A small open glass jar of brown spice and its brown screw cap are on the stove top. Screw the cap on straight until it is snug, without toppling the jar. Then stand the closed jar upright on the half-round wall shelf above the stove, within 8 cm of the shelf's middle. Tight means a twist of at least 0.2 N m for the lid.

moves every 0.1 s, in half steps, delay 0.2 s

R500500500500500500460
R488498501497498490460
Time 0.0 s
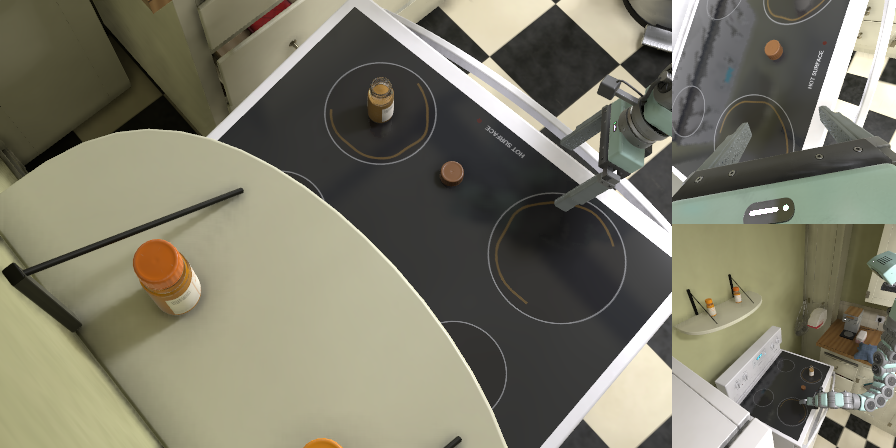C571 R575878393448584488519525595110e632819454

R470496504495496474460
R456494508492494456500
R455494508488494441500
R442488509489492445461
R420478511494494464500e404466451
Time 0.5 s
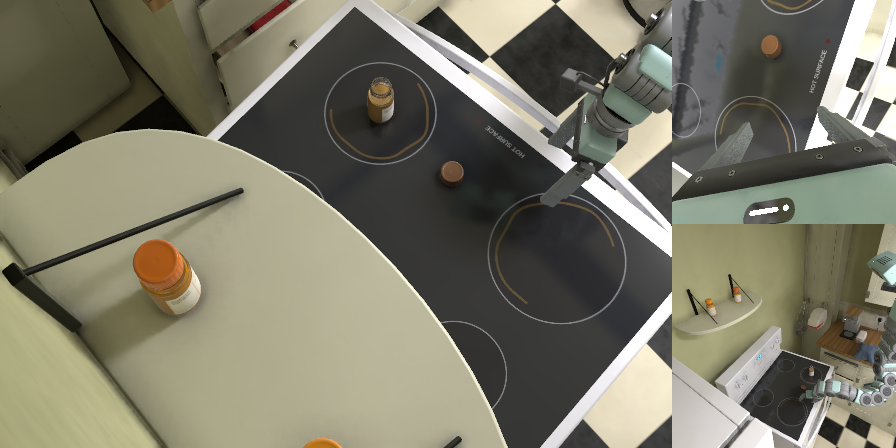C571 R568877395474595481523525594096e620815451

R407478515505496482500e414454434
R402482520520498488500e407448424
R409490525528498488500e398452428
R418496520528498488500e396458443
R437508519522498490500e411476468
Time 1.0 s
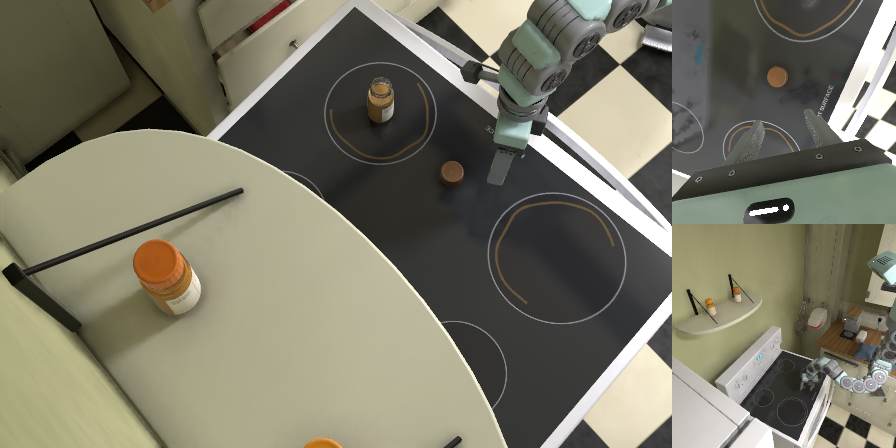C571 R547873398494599487524515596066e601807439

R452518513511500495500e435494489
R474522511505500496500e463504500
Re484506502
R498502499
hold
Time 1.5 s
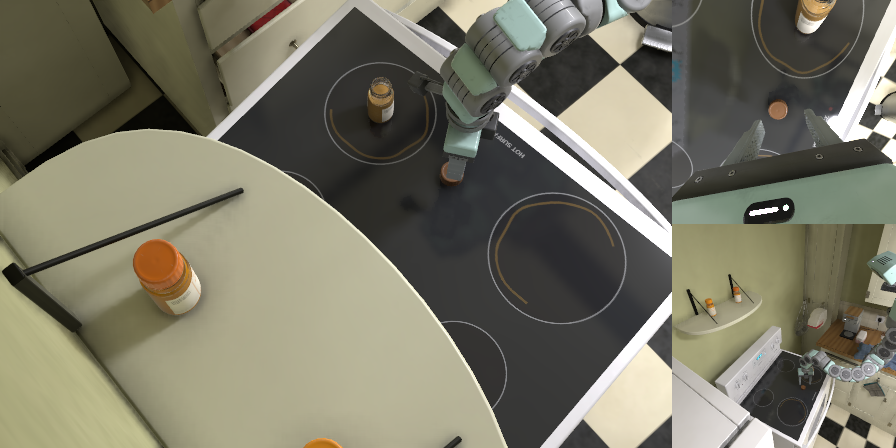C571 R534876402500600501523499597066e581801431

R500500500
R499508496
R496526493
R494540491
R494546493
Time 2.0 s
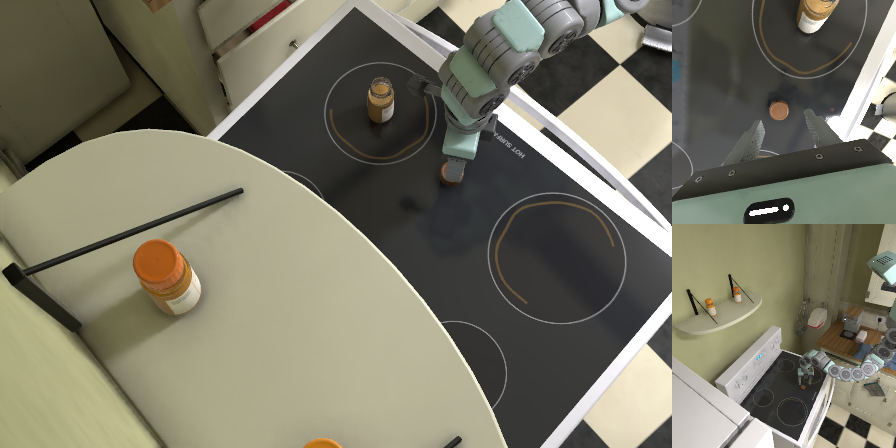C571 R534878401500600500523500597066e580802431

R496546493
R495540495
R497532497
R501526498
R499518498
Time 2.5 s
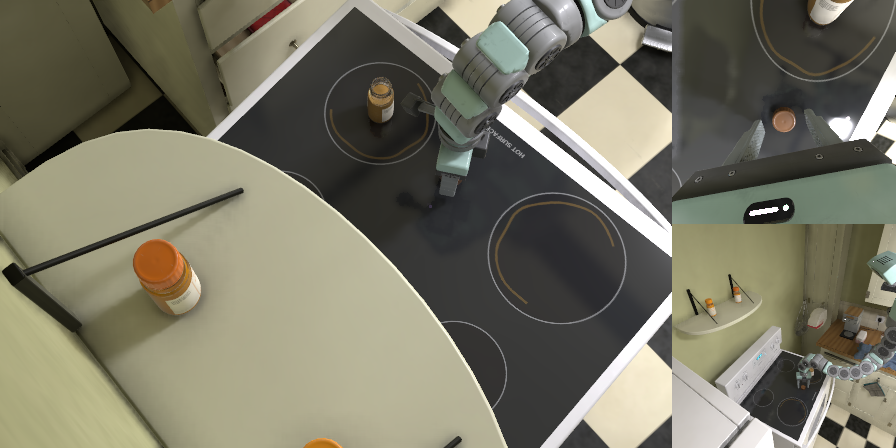C571 R533890400500600501523499597066e575808433

hold
hold
hold
R500500500500500500460
R500500500500500500460
R500500500500500500460
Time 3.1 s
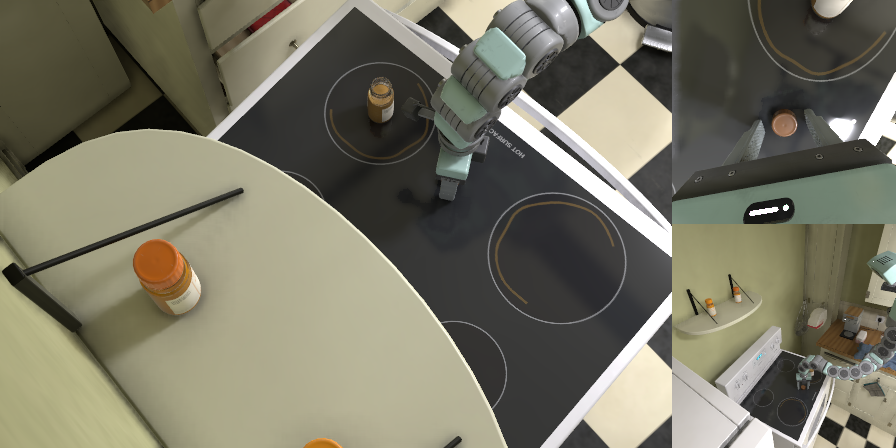C571 R533892399500600500523500597066e574809434

hold
R500500500500500500460
R498500501500500500460
R500500500500500500460
R500500500500500500490
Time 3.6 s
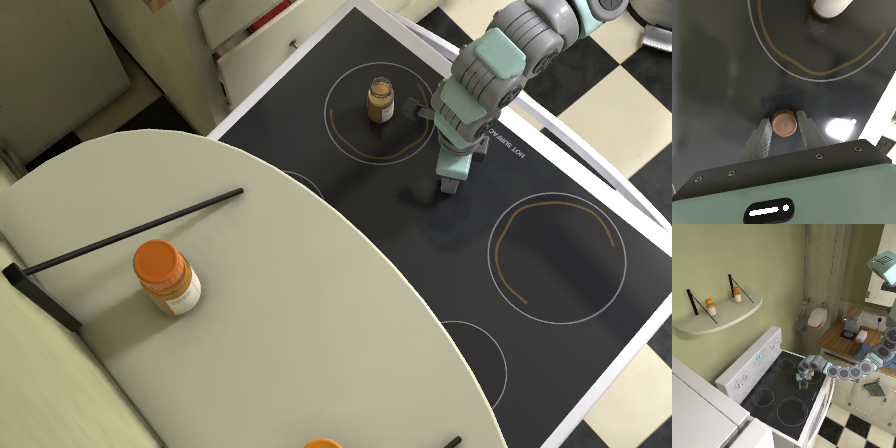C571 R533892399500600500523500597039e574809434

R497484503500500500490
R490458509500498500490
R482434517
R478418525500498500500e503452487
R468410534500498500500e494442487
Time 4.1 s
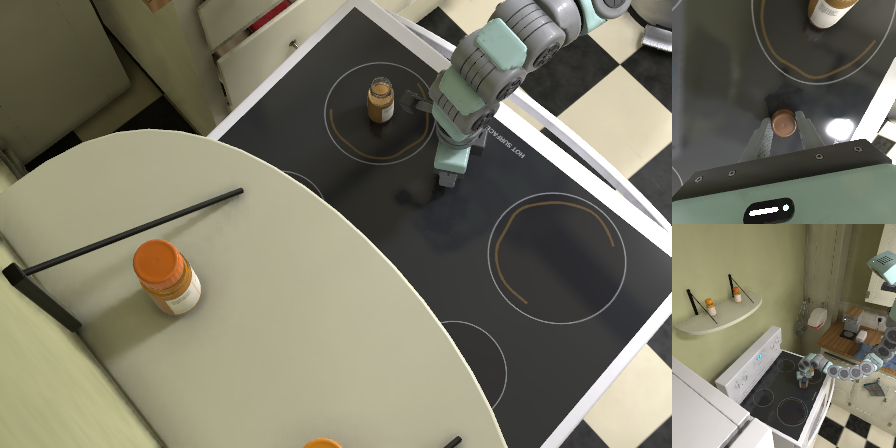C571 R531886401500600499522501597038e575808433

R458412545502496499500e477450492
R445428558504494499500e461466500
R433450568504494499500e446470508
R429470573501496498500e439480519
R432488570500496500500e438494525
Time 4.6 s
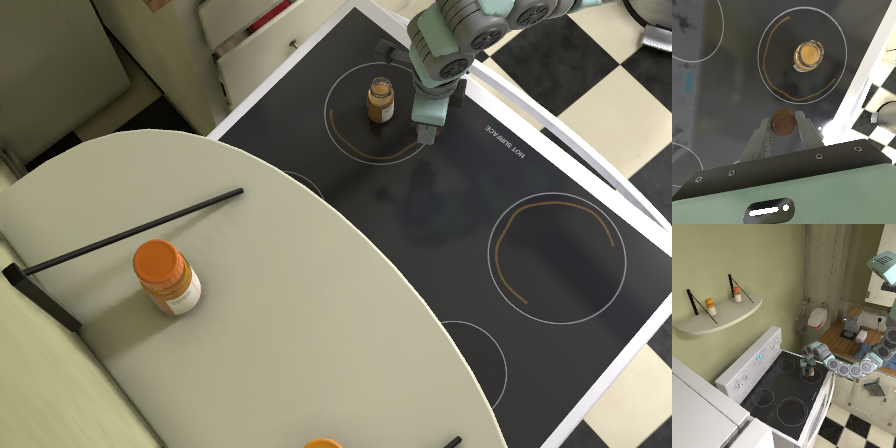C571 R520865412499600499519501598038e573796432

R442500561500496500500e452506528
R455502547502496499500e460506521
R471502531e475500513
R489500511e491496505
R499500502
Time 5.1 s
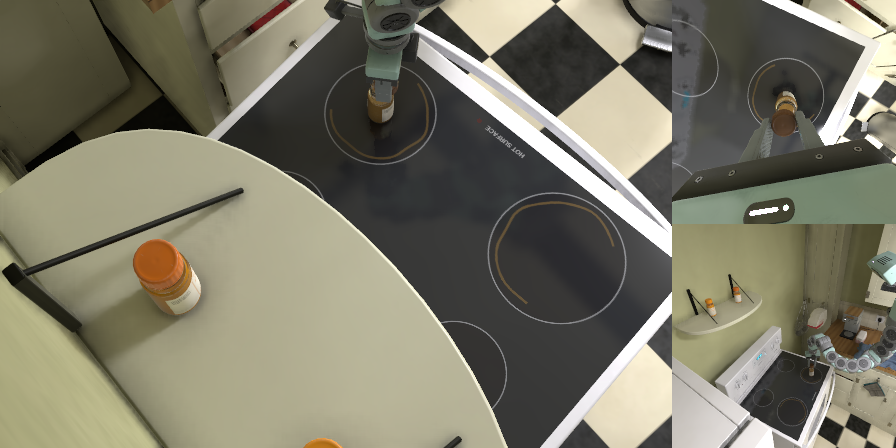C571 R505863427500600500516500599038e558795437

hold
hold
R498512501500494500500
R497522503500490500500
R497526505
R499524502499498502500
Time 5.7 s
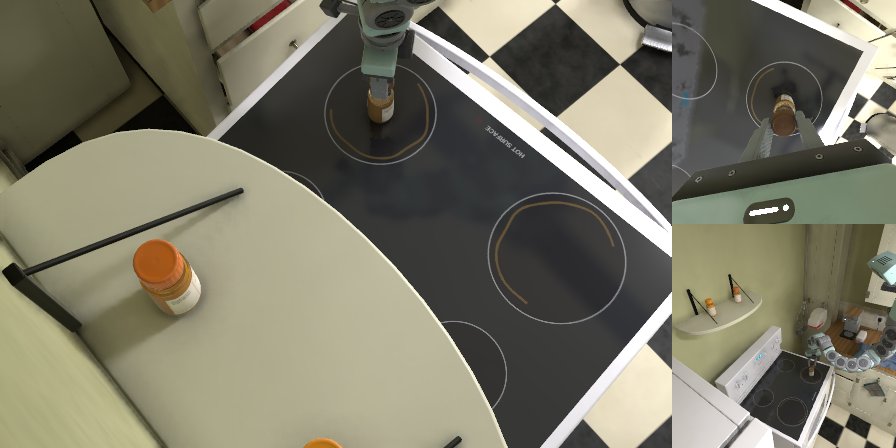C571 R504864428500600500514500599038e557795438

R500522500
R502524501
R505526505
hold
hold
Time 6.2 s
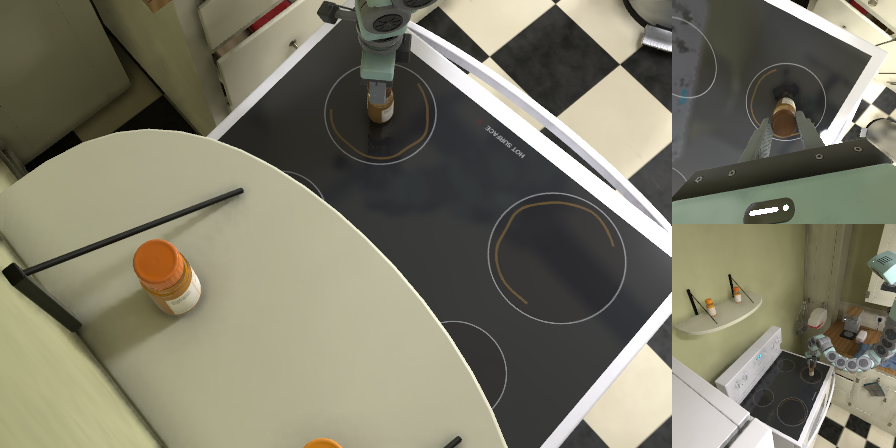C571 R503868428499600498511502599039e557797440

hold
hold
hold
R502504499499500498511
hold
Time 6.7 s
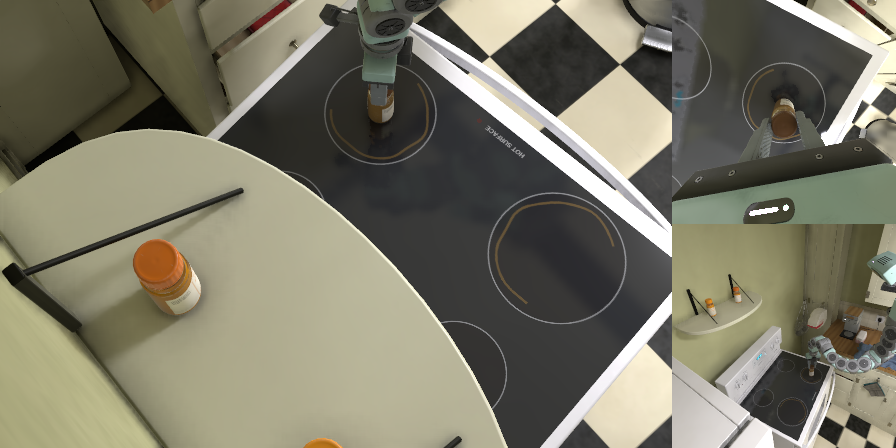C571 R503870429499600500511500599039e557799440

hold
hold
hold
R500498500
hold
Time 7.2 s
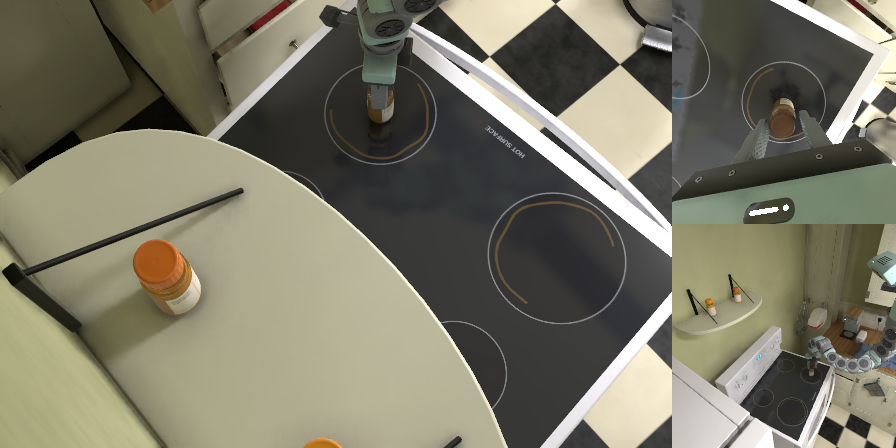C571 R504871429500600500511500599050e557799440

R500496500
R500496500
hold
R500500500
hold
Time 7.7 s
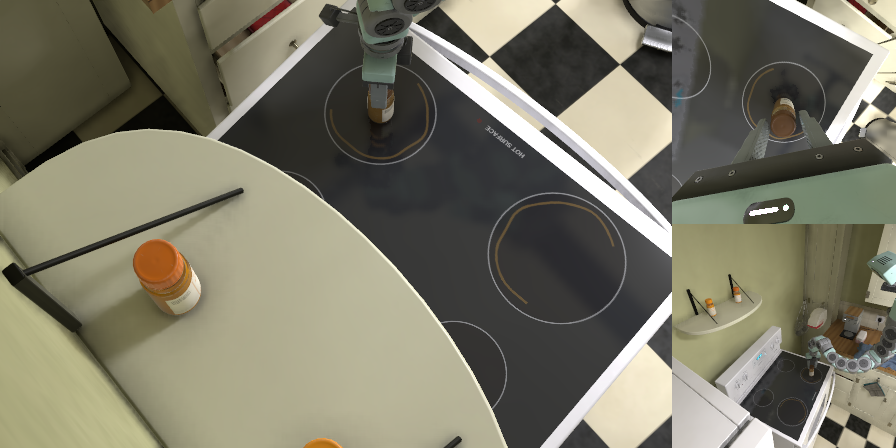C571 R503870429500600499511501599050e557798440

hold
R499500498500500500460
R501500498500500500460
R501500498500500500460
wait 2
R500500500500500500460
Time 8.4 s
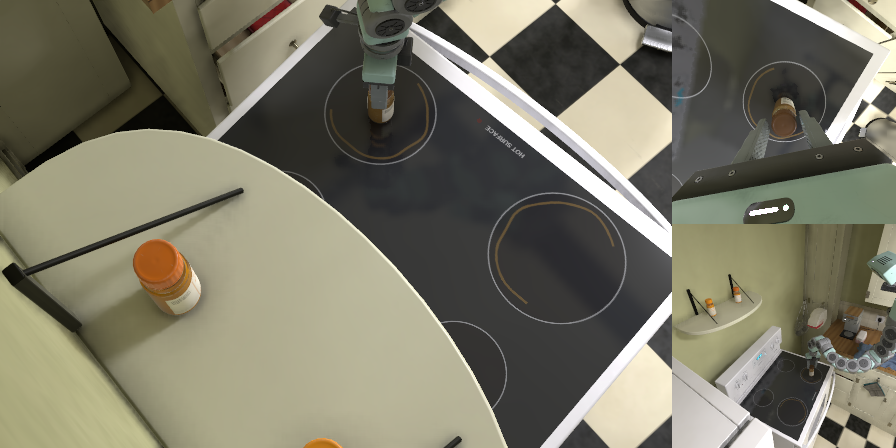C571 R504870428500600500511500599046e557798440

R500500500500500500461
hold
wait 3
R501506502502522499500
R502512501502550499500
R503514503500578500500
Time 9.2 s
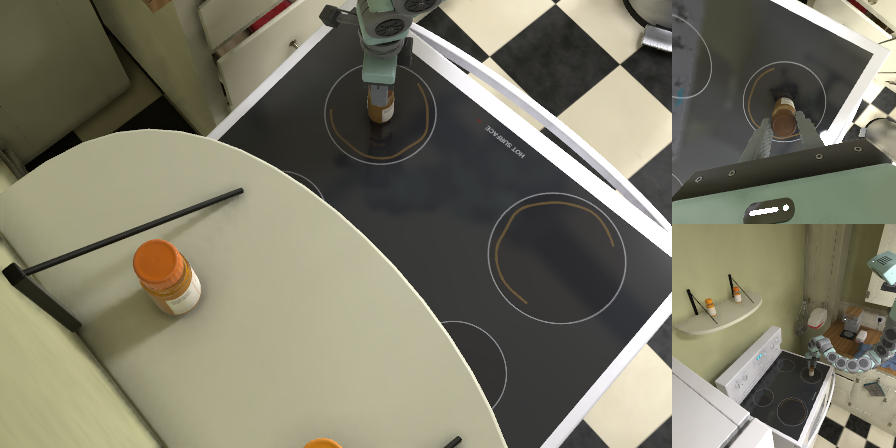C571 R504870428500600500513500599038e557798440

R505514503500596500500
R505516503502604499500e504496499
R505516503502606499500
R505516503500608500500
R505516503499608498500
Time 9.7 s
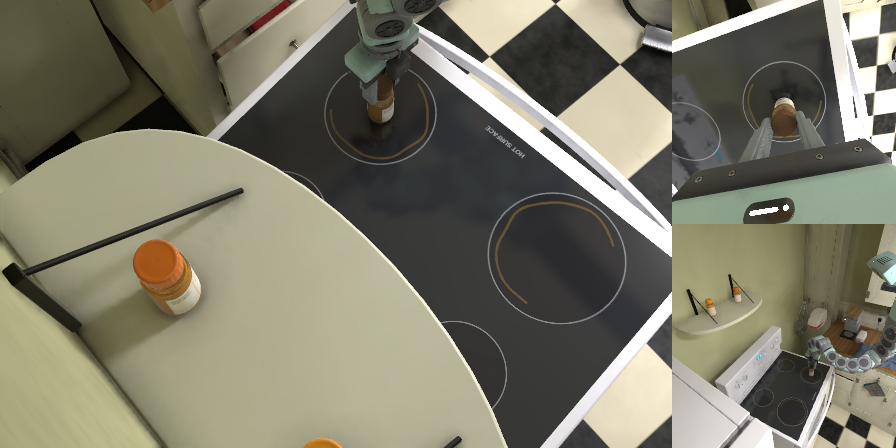C571 R504870428500600500584500554038e558797439

R505516503499608498500
R505516503499608498500
R505516503499608498500
R504516501499608498500
R504516501499608498500
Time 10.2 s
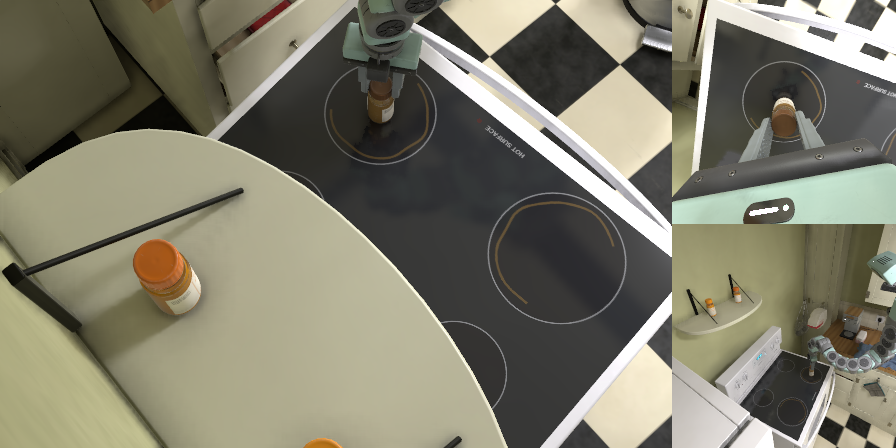C571 R504870428500600500592500461038e558797440

R504516501499606498500
R505516503500606500500
R503516503500608500500
R503516503500608500500
R503516503500608500500
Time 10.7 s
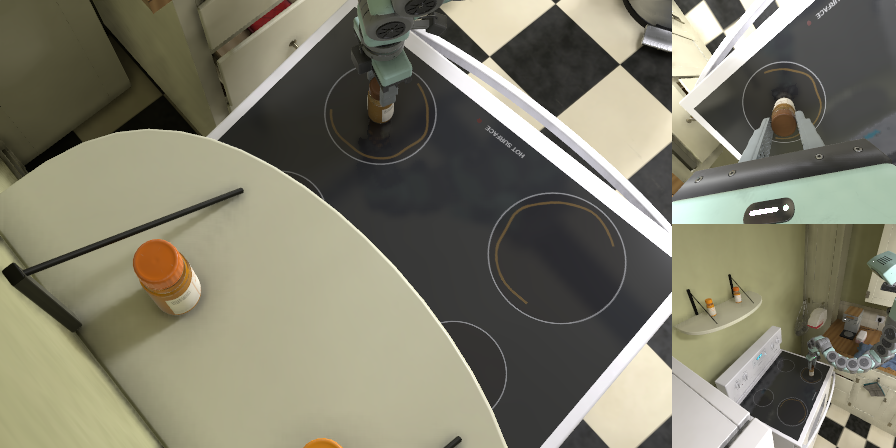C571 R504870428500600501530501405038e558797439

R503516503500608500500
R503516503498608501500
R503516503500608500500
R503516503500608500500
R503516503500608500500
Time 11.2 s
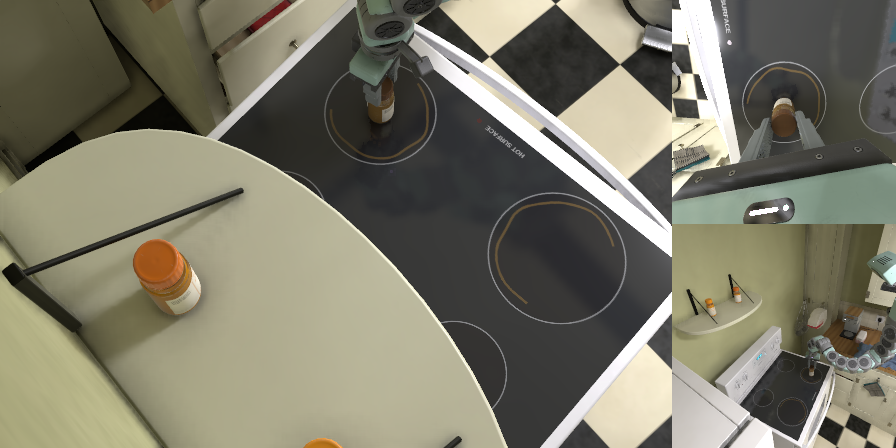C571 R504871428500600500438500421038e557797440

R503514503501604502500
R501508502501576502500
R498502501500546500500e499510502
R498500499498522501500
hold
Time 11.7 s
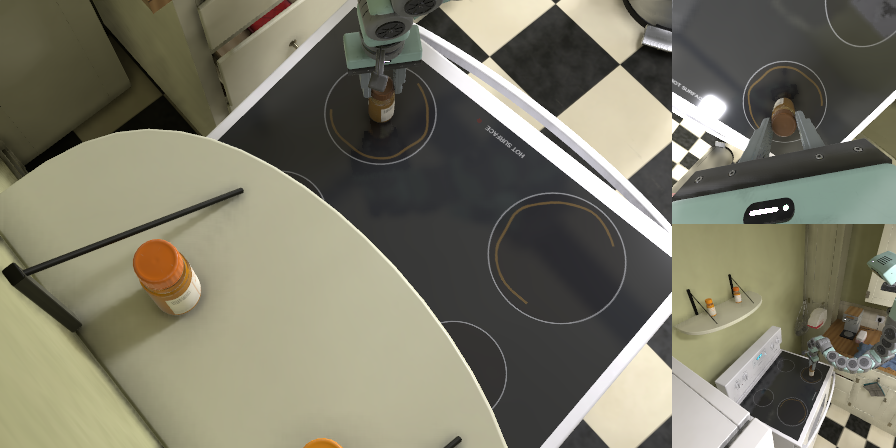C571 R504871428500600500400500491038e557797439

R500500500
hold
R500500500500500500512
hold
hold
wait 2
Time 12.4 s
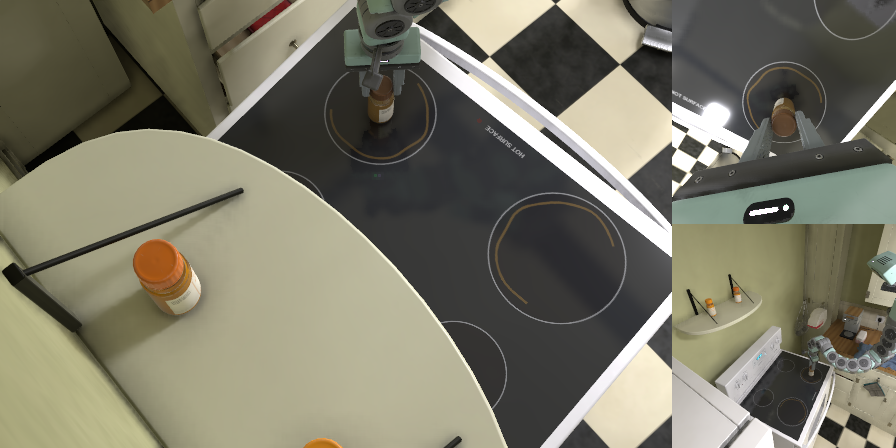C571 R504871428500600500400500497038e557798440

hold
R500498500500496500500
R500490500500470500500
R500482500500440500500
R500476500500426500500
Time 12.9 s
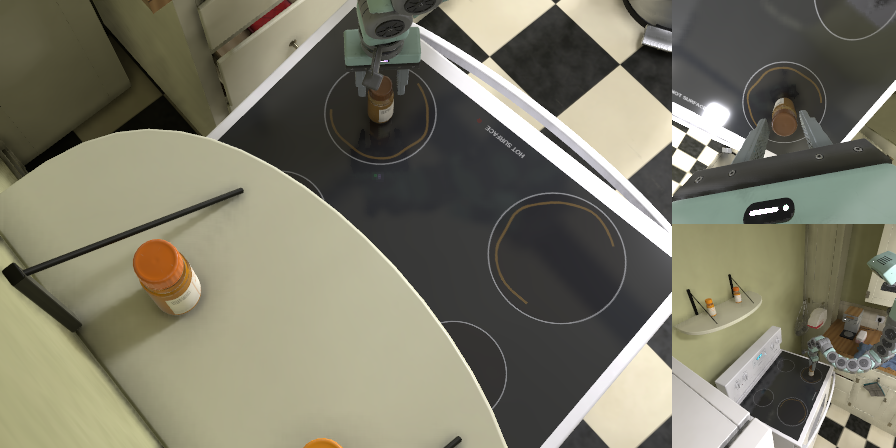C571 R504870428500600500400500496050e557798440

R500476500500428500500e500484494
R500486500500454500500
R500496500
hold
hold
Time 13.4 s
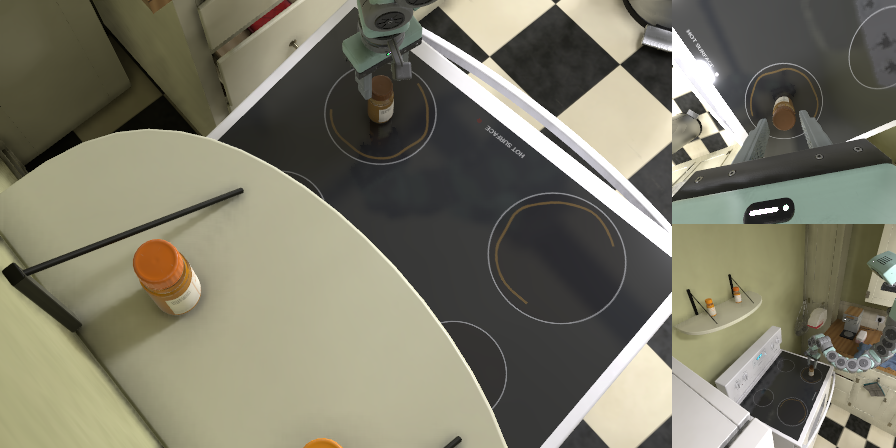C571 R504865428500600499417500444050e557795439

R500500500500500500466
hold
hold
hold
hold
hold
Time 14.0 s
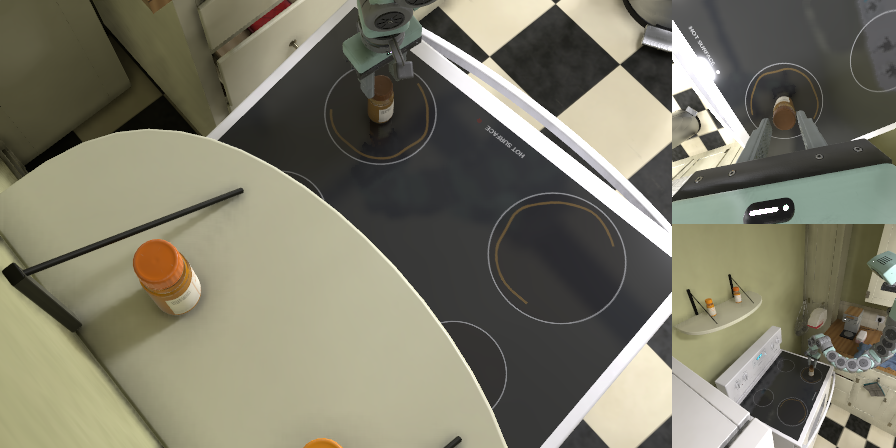C571 R504865428500600499417500444038e557795439

hold
hold
R500506500
R501518502502500499500
R503522503502512499500
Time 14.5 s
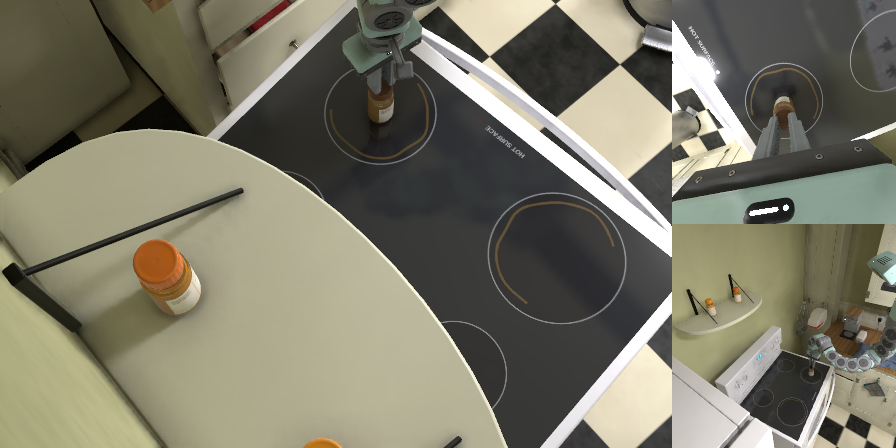C571 R504865428500600499417500444016e557795439

R503520503500534500500
R505524505500552500500
R506524507502558499500
R508524506502560499500
R503502503500478500500
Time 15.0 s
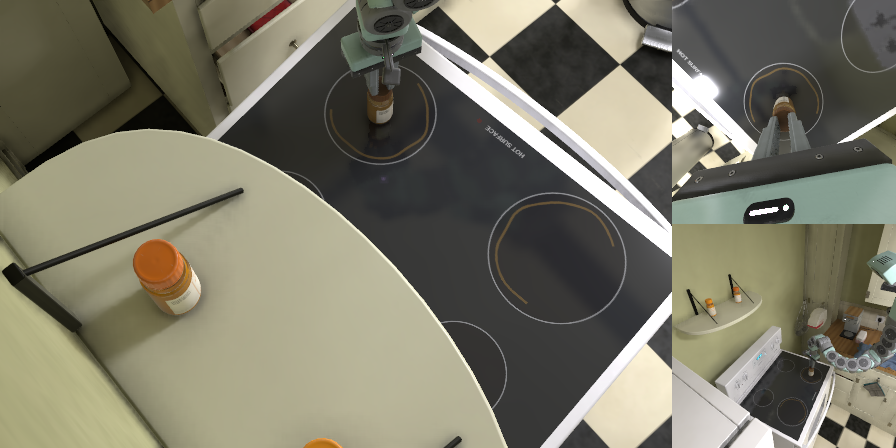C571 R503867428500600500405500467016e557796439

hold
hold
hold
hold
R501500498
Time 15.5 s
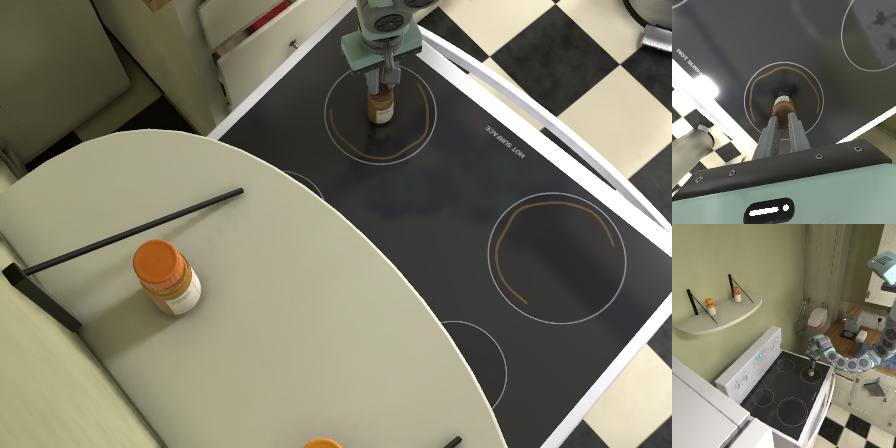C571 R504867428500600500407500463016e557797439

hold
R501504498
R502510499500504500500
R504514499499520498500
R506520500499538498500
R507526502500550500500
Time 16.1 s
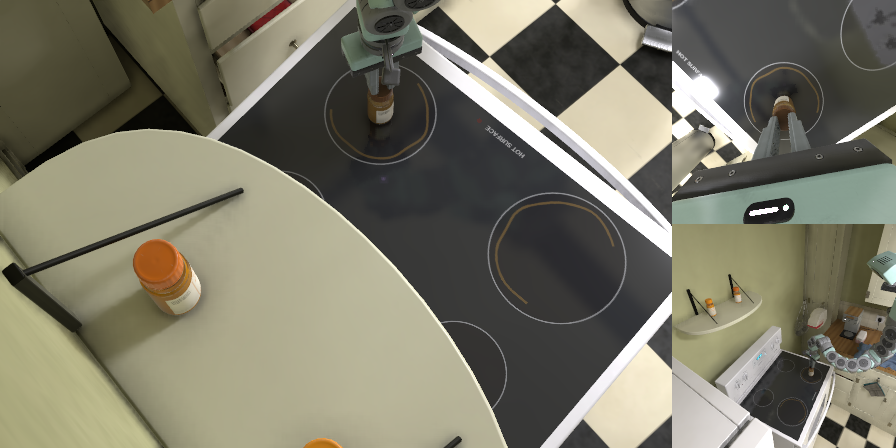C571 R504867428500600500406500466016e557797439

R510532506502556499500
R511538509502558499500
R505502505500500500500
hold
hold
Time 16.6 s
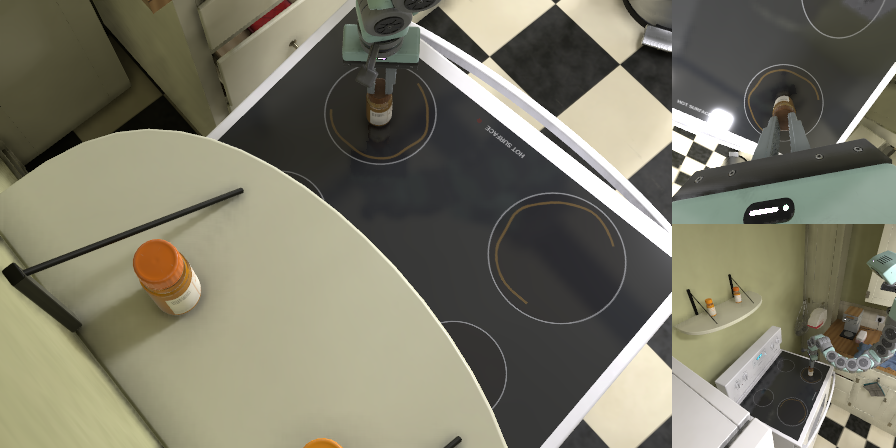C571 R504867428500600500400500501016e557796439

R500504500
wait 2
R500502500
R502502499
R502506499
R504512501502504499500
R505518503502520499500
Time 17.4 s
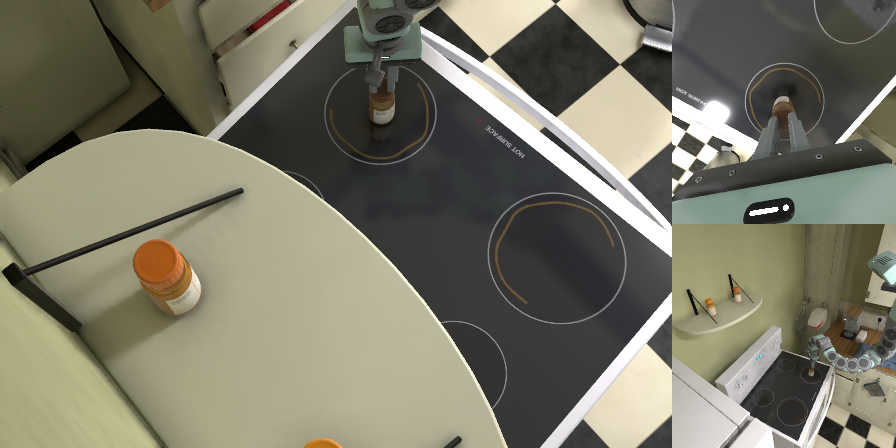C571 R504867428500600500400500495016e557796439

R507524504500540500500
R510534506499566498500
R512538507501586498500
R505504505500496500500
hold
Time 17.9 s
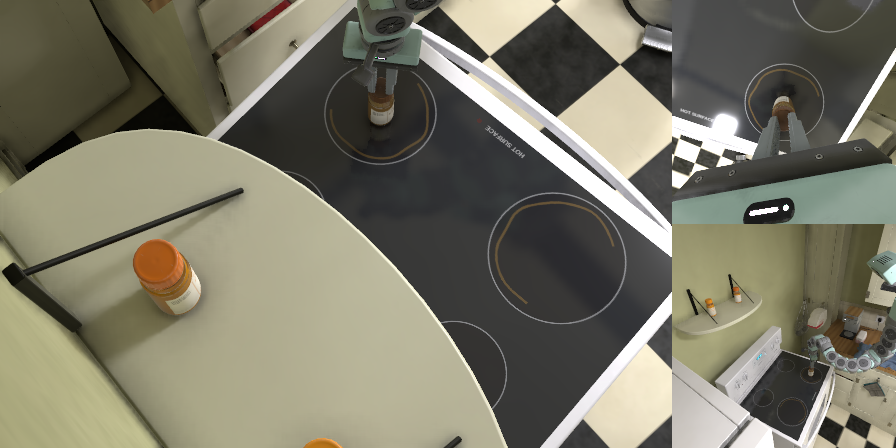C571 R504867428500600499402500522016e558796439

hold
R500504500
hold
R500502500500502500540
R501496502500502500540
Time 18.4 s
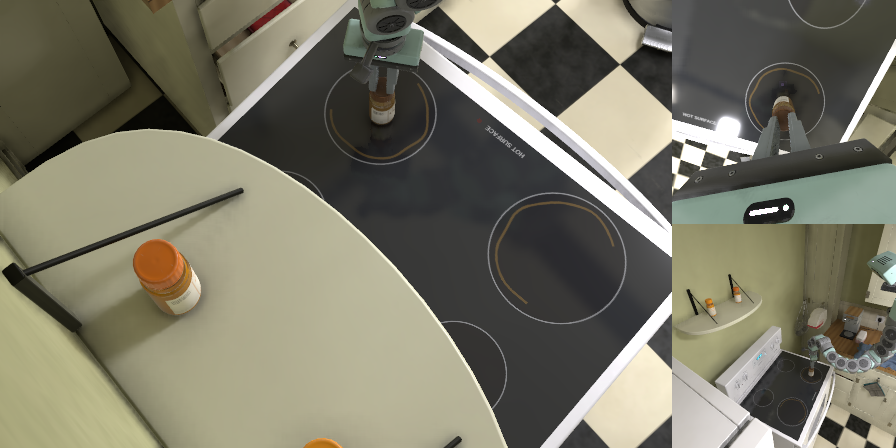C571 R504867428500600500402500520016e558797439

R500490500500500500540
R500490500500500500540
R499494498500500500540
R500498500500500500539
hold
hold
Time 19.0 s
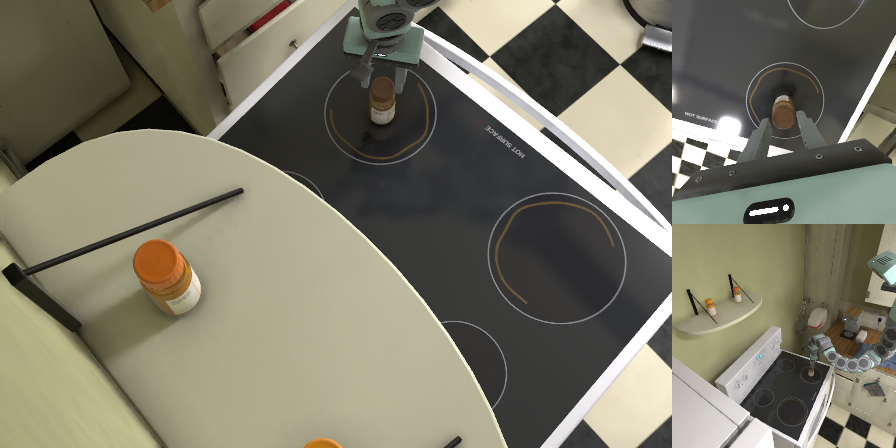C571 R504866428500600500402500520046e557796439

hold
hold
hold
hold
R500502500502496499500
R501504504512476499500e495494491
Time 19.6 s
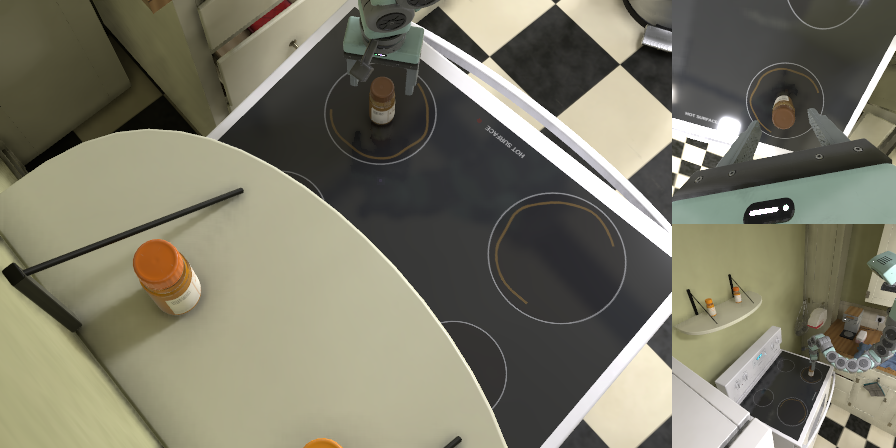C571 R504865428500600500402500520076e557796439

R500504506524456498500e493488481
R498506507537442500500
R495512512545436506500
R493518512553432513500
R491522511557430520500
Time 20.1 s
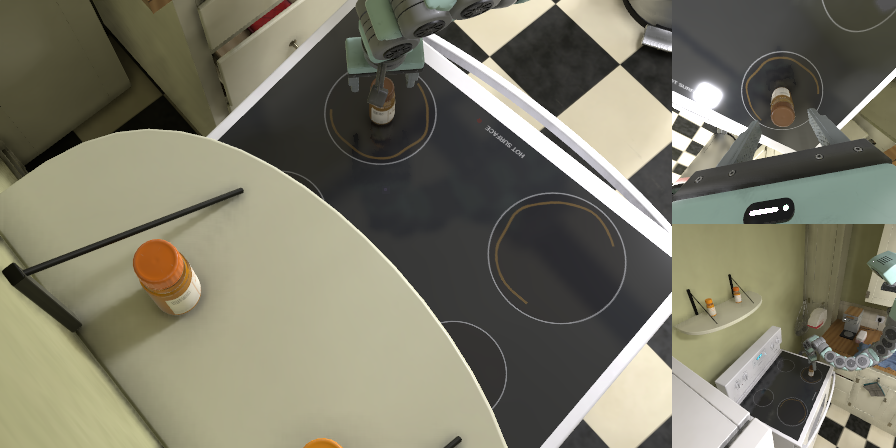C571 R504867429497598520401499486076e557795435

R488526509558430530500e592560479
R487528506554430537500e612576501
R488528501546434539500e614588523
R487526497536438540500
R489524497527444538500
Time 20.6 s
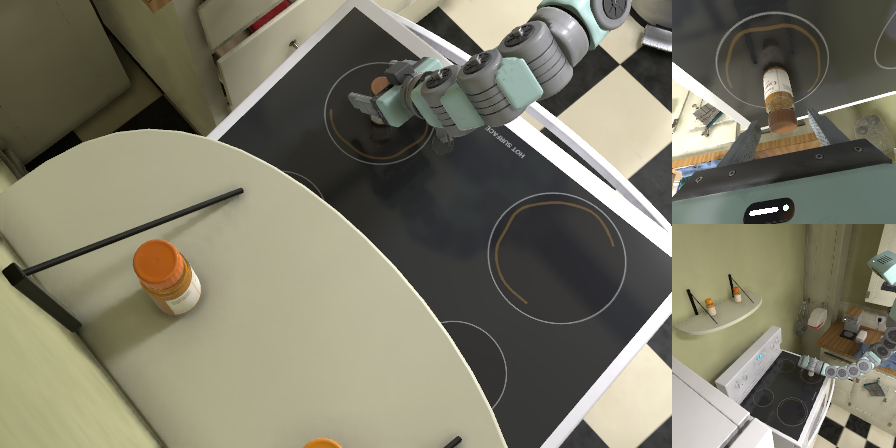C571 R500874431447569549432501427076e580813431

R493520496520452536500
R495520495516470535500
R495518497513484532500
R494508500506494521500
hold
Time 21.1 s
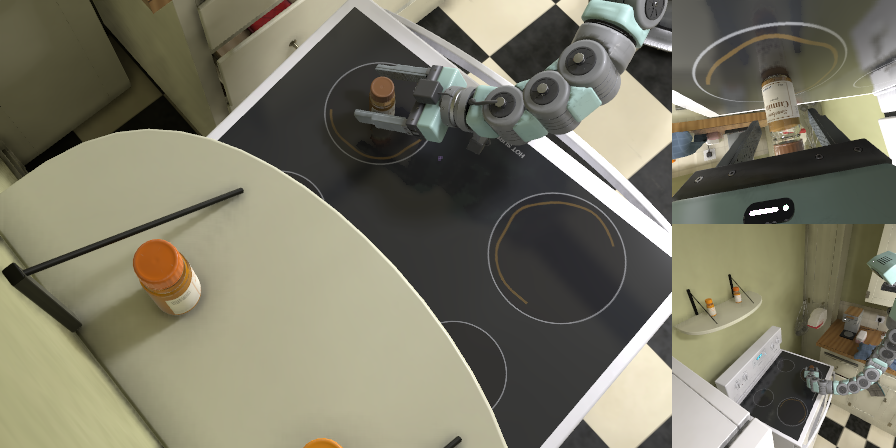C571 R498879431417541537460501408076e593829443

hold
hold
R500500500500500500460
R500500500500500500460
R500500500500500500460
R500500500500500500460
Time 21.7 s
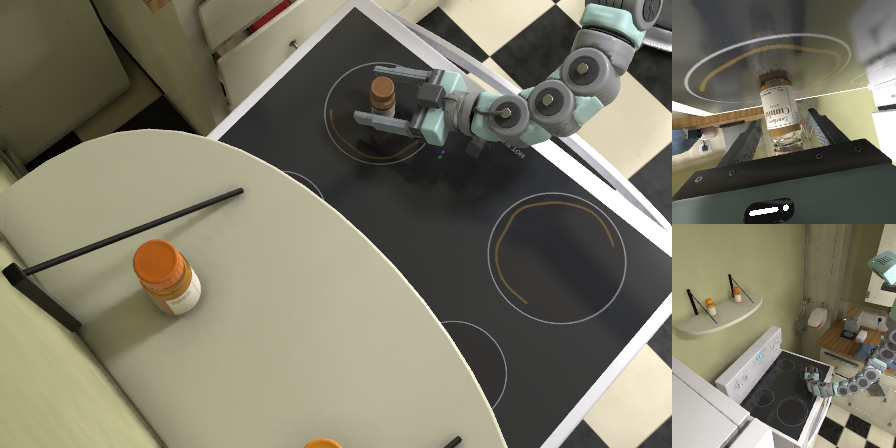C571 R498880431414536536461500408076e593832444

R500500500500500500460
R500500500500500500460
R500500500500500500460
R500500500500500500490
R500496500500500500490
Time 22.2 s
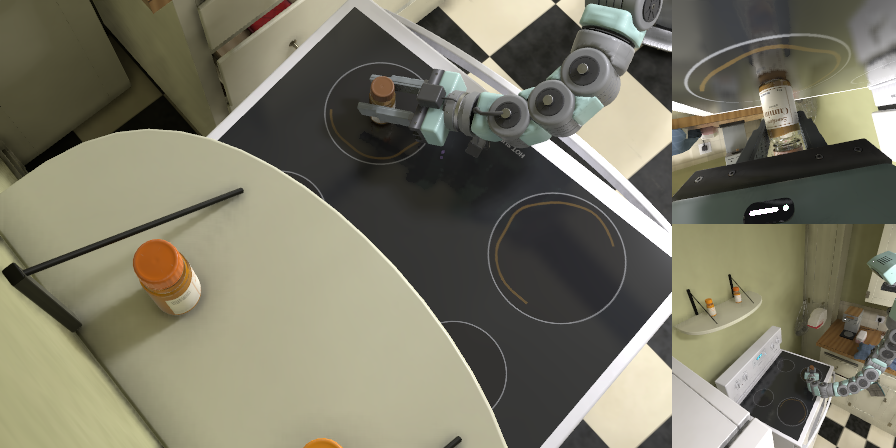C571 R498880431414535536461500408042e593832444

R499474498500500500490
R500450494
R501430487499498498500
R504416478499494498500
R508408462499488498500
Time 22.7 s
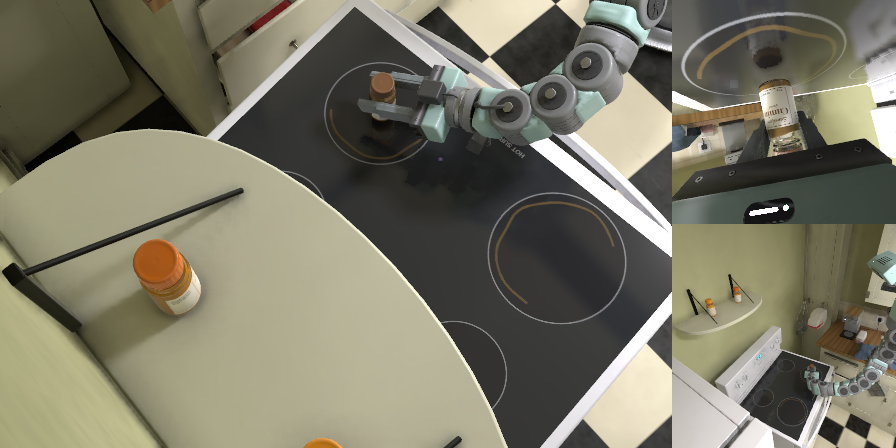C571 R498875430414536536462500408042e595831444

R514402451502484499500
R517398440501482498500
R516396429499478498500e538440471
R515394425500478500500e537436469
R517394427501478502500e533436470
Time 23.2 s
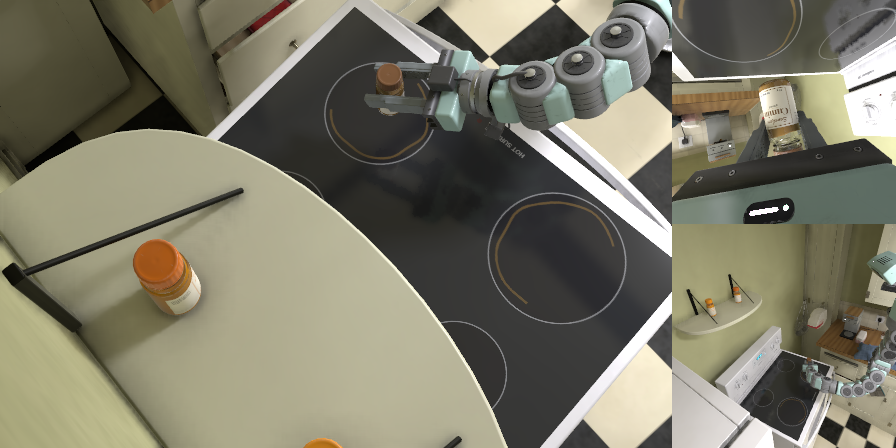C571 R501850420412539526472501404042e604821441

R517392427501476502500
R519392426501476502500
R519390431499478502500e517446472
R520390435499478502500e515448473
R519398441501480502500e512454474
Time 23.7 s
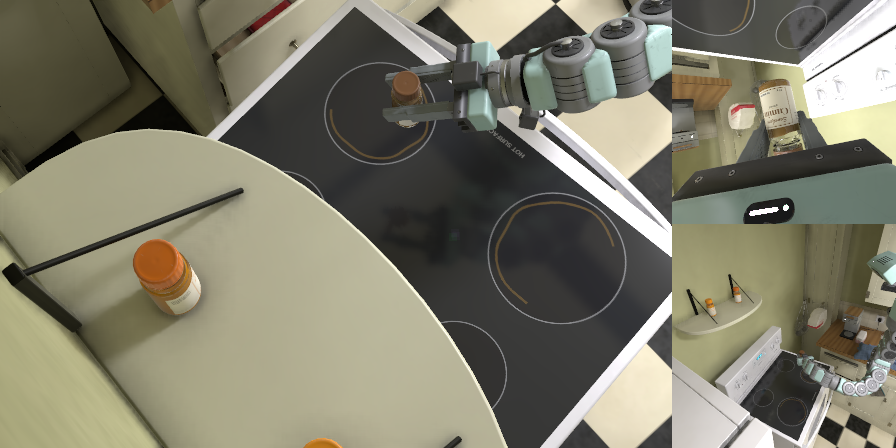C571 R505822401409540507493500400042e613803433

R517404450501482502500e507454473
R517414454501484502500e503462474
R517430462500486500500e504468478
R512440470500490500500
R509454479500492500500
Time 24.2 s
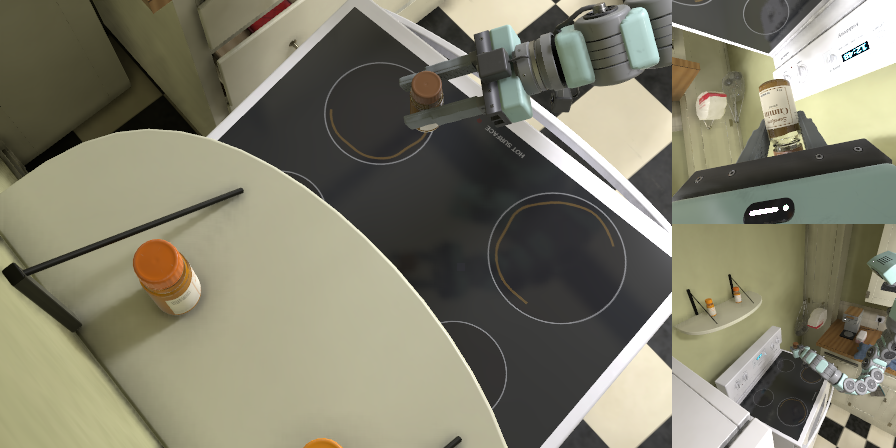C571 R511794385409540489512500401042e616788425

R505474488
hold
R499498498
hold
hold
